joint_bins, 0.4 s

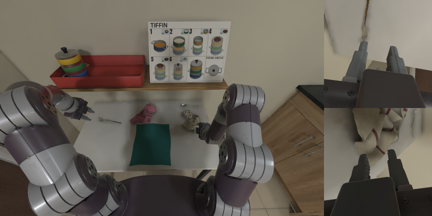R joints 13 26 31 125 -10 -47 -90, 459 -250 95, 71 -3 -71, 71 -4 71, 32. L joints 37 6 28 91 22 44 -153, 433 398 258, 33 -8 -94, -92 19 -33, 34. Torso joints 652. Base. Head 0 48. Camera 21 0 776, 67 0 -74, 0 -100 0

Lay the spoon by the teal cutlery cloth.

128 123 127 130 127 132 129 88 128 127 128 128 128 129 129 93 122 128 128 128 128 128
